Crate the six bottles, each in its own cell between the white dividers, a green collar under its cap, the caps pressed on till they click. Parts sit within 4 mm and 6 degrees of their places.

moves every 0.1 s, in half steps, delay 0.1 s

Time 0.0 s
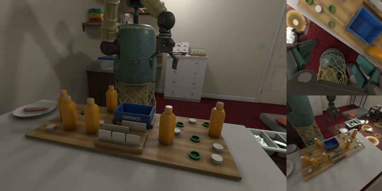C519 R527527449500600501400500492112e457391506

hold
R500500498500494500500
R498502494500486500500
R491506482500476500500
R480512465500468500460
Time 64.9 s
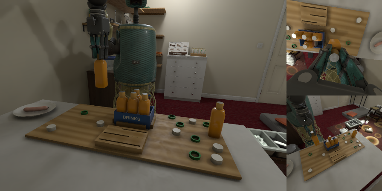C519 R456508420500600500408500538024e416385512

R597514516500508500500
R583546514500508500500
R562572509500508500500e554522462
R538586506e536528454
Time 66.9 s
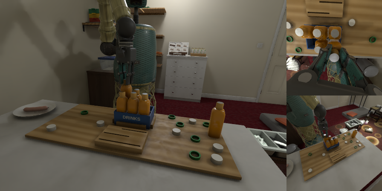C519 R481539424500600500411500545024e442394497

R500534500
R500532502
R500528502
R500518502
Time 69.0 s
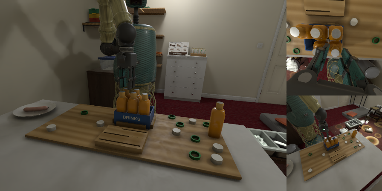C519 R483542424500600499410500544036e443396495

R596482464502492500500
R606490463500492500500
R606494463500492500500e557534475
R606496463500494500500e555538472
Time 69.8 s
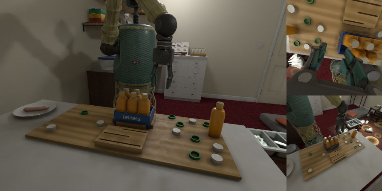C519 R525537408499600501406499533052e466409486

R606506463500494498500e530566451
R602508461498494498500e524574447
R604506461498494500500e526582447
R606508463498494500500e527596443
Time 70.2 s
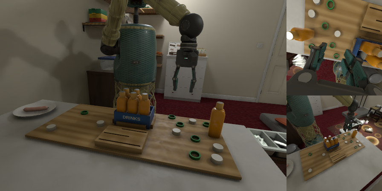C519 R547538400500600501404499529052e475423477

R604510461500494498500e534604450
R598514462500494498500e544610460
R590512466498492498500e553602476
R567512475e547582486
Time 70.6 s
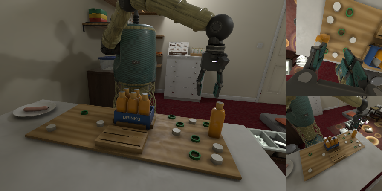C519 R569540392499600502403499524052e483446466

R543510484e529560489
R518506493e510530490
R506502498
hold
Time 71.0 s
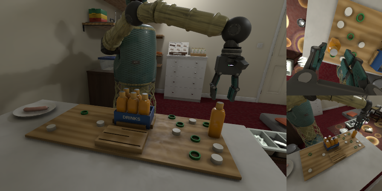C519 R580542388500600501402499522052e490460464

hold
R500512500
R498524504
R500534504
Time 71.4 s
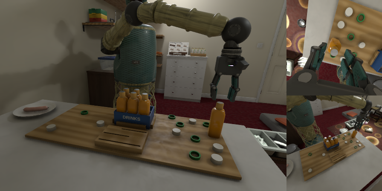C519 R580543388500600500402500522052e490460464

R500536502
R500530500
R500520500
R500510502
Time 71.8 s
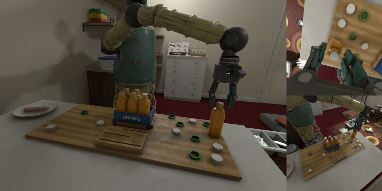C519 R580550388500600501402500522052e490463463

hold
hold
R500498500500498500460
R500498500500498500460
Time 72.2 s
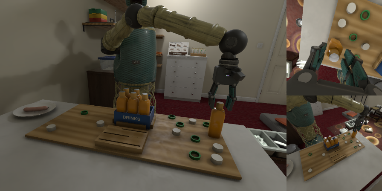C519 R580551389500600500402500522052e490463463

R500500500500500500460
R500500500500500500468
hold
hold
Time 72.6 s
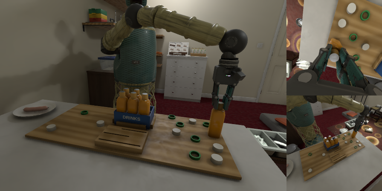C519 R580551389500600500402500521024e490463463

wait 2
R496480502
R490458506
R465434514500498500500
R441424523500496500500e434414501
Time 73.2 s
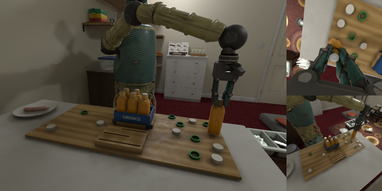C519 R578546389500600500402500521024e489460463

R425422529500496500500
R418430532502496500500
R414434536
R412438538502498500500e411418518
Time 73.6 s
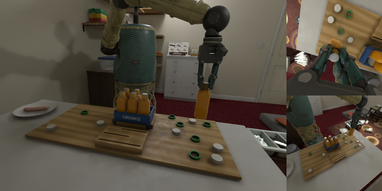C519 R562531396500600500402500518024e473440465

R408442538502498500500e409426520
R406448538502496502500e409432524
R406452538e411436528
R404458540500498500500e409440530
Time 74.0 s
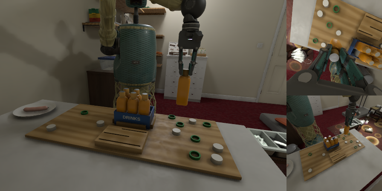C519 R543520404500600500401500516024e454423470

R400468539500496500500e406448532
R398480541e409456530
R400502541502496502500e413468526
R406524538e423480519
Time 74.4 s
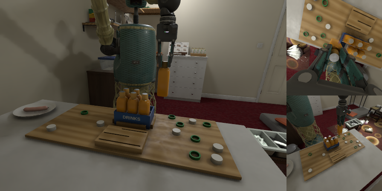C519 R522515413500600500401500514024e434411476

R427552529502498500500
R451568518502498500500
R478564509
R494546506
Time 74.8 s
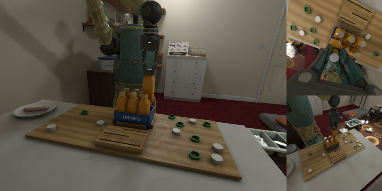C519 R508526418500600501401500512024e422410478

R498522504
hold
hold
hold
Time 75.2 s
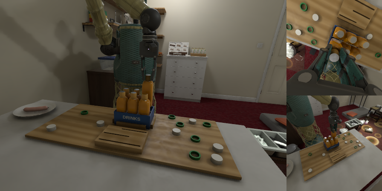C519 R507531418500600501401500512024e423411477

R502504500498500500500e496504496
R500510500e498506494
R498516500
R500518500
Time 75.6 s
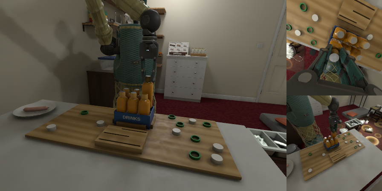C519 R507533418500600500401500512024e423412476

R502522502
R500524502
R500526500
R500528500
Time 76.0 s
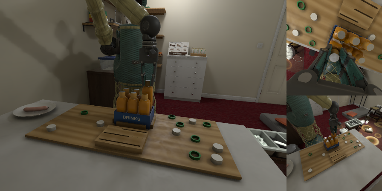C519 R507538418500600500401500512024e424413474

R500532500
R500534502e505516486
R500532502
R500530500
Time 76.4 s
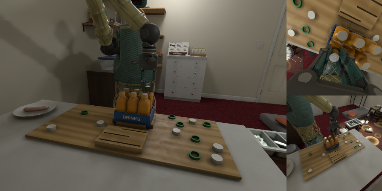C519 R507545418500600500401500512024e426416472

R502520500
R502510500500500500512
hold
hold
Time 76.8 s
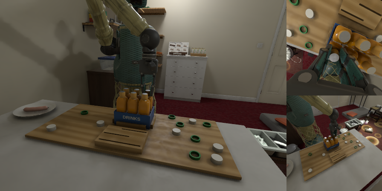C519 R507550418500600500401500512028e428418470

hold
hold
hold
R500480500
R502458502500500500520
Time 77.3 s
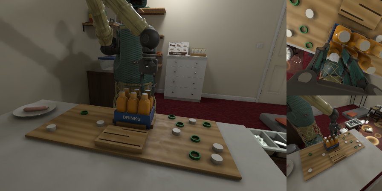C519 R507549418500600500401500512036e428418470

R518448507500502500500e499480518
R540454512500506500500e517484515
R567472517500508500500e546492508
R587494524502506500500e568500501
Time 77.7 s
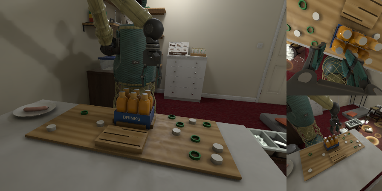C519 R513539420500600500401500514056e428414473

R593524526502506500500e582514494
R585546524500506500500e583526488
R569568519500504500500e575536481
R555582517500504500500e567542479
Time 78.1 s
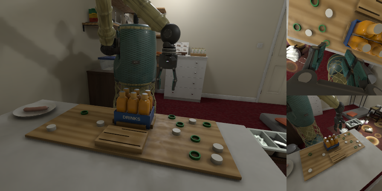C519 R532545425500600501402500519056e444417473

R542592510e559548477
R528596507500502498500e551550476
R516594507500502498500e543548478
R510584504e535546480
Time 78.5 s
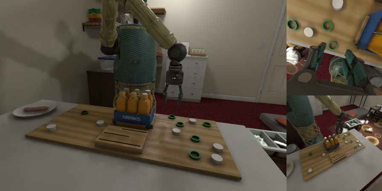C519 R540565427500600501402499521056e458427468

R504564502e525536485
R502542500e514522491
R500520500e506510494
hold
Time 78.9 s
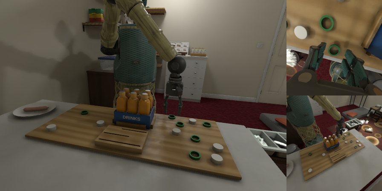C519 R541577427500600501402500521056e464435464

hold
hold
R500506498
R500516494
R502522496
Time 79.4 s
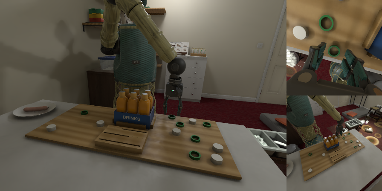C519 R541579427500600501402500521056e464436464

R502522500
R500518502
R498512500
R500506498
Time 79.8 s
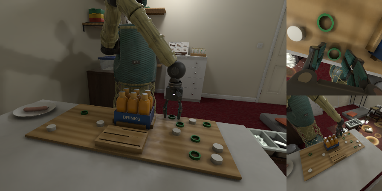C519 R541583427500600501402500521056e466438463

R500502500
hold
R500500500500500500460
R500500500500500500460
R500500500500500500460
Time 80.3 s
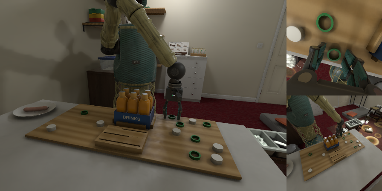C519 R541583427500600501402500521056e466439462

R500498500500500500460
R500498500500500500490
R500500500500500500490
R500500500500500500490
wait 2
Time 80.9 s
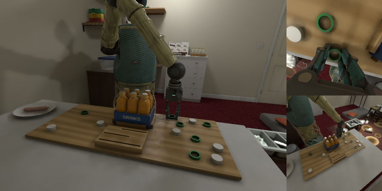C519 R541583426500600501402500521034e466439462

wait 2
R500476500
R500448500e481470511
R496418500e467454519
R490402500e459446522
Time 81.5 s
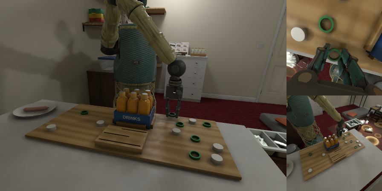C519 R541578426500600501402500521034e464436464

R480394497e451442526
R472394493e445444526
R460400490e439450523
R447410486e431454521
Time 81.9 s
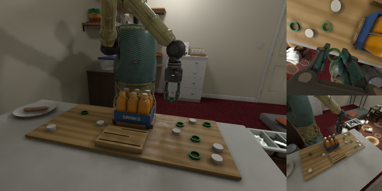C519 R537556426500600500402500521034e454423469

R429426481500500502500e423462519
R415444478e419470514
R409470476e422482508
R411492476e432492503
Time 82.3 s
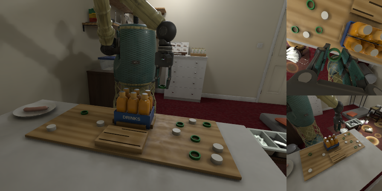C519 R523540422500600500402500521034e438415474

R433510483
R458516490
R484512495
hold
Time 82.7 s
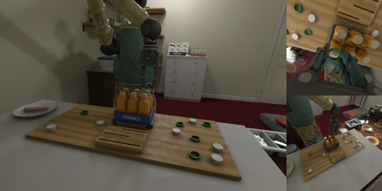C519 R508541418500600501402500521034e427414474

R500500500
hold
hold
R500504500
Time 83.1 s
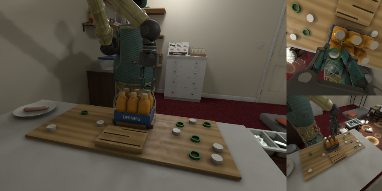C519 R507541418500600501402499521034e427414474

R500510500
R500518500
R502520500
R502522500
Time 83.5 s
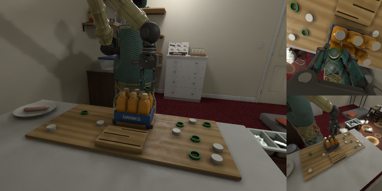C519 R507544418499600501402499521034e428415473

R500524502
R500526502
R500522500e500512490
R502512500
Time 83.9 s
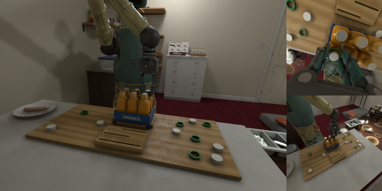C519 R507550418499600501402499521034e430418471

R500504500500500500510
R500500500500500500508
hold
hold
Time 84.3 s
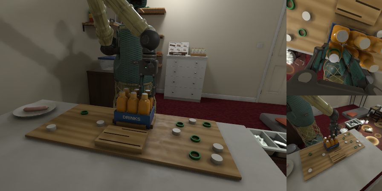C519 R507550418500600501402499521042e430418470

hold
hold
R500476502
R502450500500500500514
R514436497
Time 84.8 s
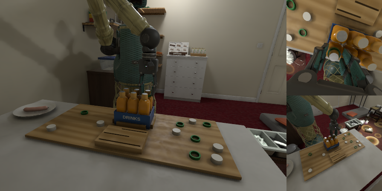C519 R507547418500600501402499521042e429417471

R532440493e505488512
R561468485e534506496
R585502478e563526481
R595534476e581542470
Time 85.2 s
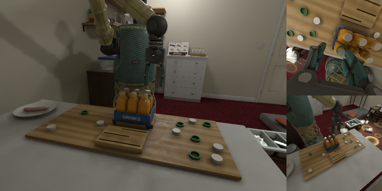C519 R516537416500600501402500521056e431415473

R593552478e582552468
R583566480e577558470
R575576481e573564469
R567586483e567566471
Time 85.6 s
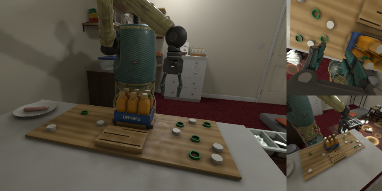C519 R537551410499600501402499521056e453429465

R557594487e561570473
R543596490498500498500
R528590493
R514570497
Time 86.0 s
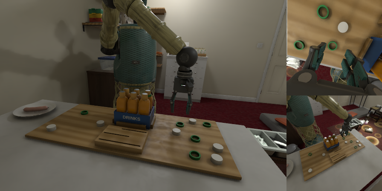C519 R546569408499600501402499521056e462441460

R504548500
R500524500
hold
hold
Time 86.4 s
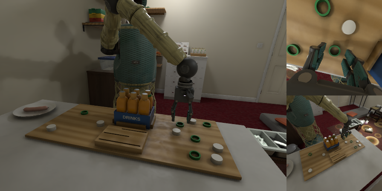C519 R548577408500600501402500521056e467447458

hold
R498508498
R498516496e496514492
R498522496
R498524498
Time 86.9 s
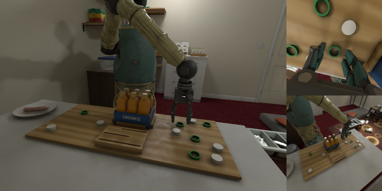C519 R548579407500600501402500521056e467449458

R500520502
R502512502
R500506500
hold
